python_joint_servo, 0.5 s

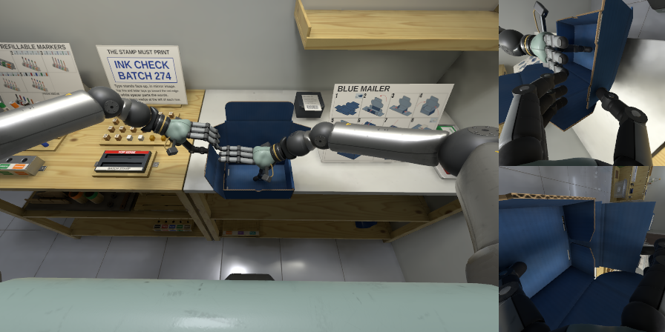R joints 74 36 -104 94 -24 17 57, 521 44 82, -1 81 -59, -2 59 81, 126, tips 0 -91 129, 23 102 129, 0 101 129, -23 101 130. L joints 80 55 -95 93 -40 33 48, 563 138 160, 2 -80 -60, -1 60 -80, 45, tips 0 32 145, 23 -31 147, 0 -30 147, -23 -31 147. Torso joints 755. Base. Head 1 55. Camera 125 2 671, 57 1 -82, 1 -100 0
right.servo_j([1.300, 0.625, -1.806, 1.639, -0.410, 0.301, 0.991])
right.gripper.move(0.126)
right.move_thumb(0.000, -0.091, 0.129)
right.move_index(0.023, 0.102, 0.129)
right.move_middle(0.000, 0.101, 0.129)
right.move_ring(-0.023, 0.101, 0.130)
left.servo_j([1.396, 0.965, -1.657, 1.625, -0.700, 0.582, 0.840])
left.gripper.move(0.045)
left.move_thumb(0.000, 0.032, 0.145)
left.move_index(0.023, -0.031, 0.147)
left.move_middle(0.000, -0.030, 0.147)
left.move_ring(-0.023, -0.031, 0.147)
torso.move(0.755)
base.move(0.000, 0.000, 0.000)
head.move(0.011, 0.960)

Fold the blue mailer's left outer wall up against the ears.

right.servo_j([1.079, 0.710, -1.709, 1.530, -0.148, 0.620, 0.900])
right.move_thumb(0.000, -0.117, 0.107)
right.move_index(0.023, 0.103, 0.128)
right.move_ring(-0.023, 0.102, 0.129)
left.servo_j([1.341, 1.011, -1.675, 1.763, -0.582, 0.520, 0.886])
left.move_thumb(0.000, 0.031, 0.145)
left.move_middle(0.000, -0.031, 0.147)
torso.move(0.753)
base.move(0.000, 0.000, -0.001)
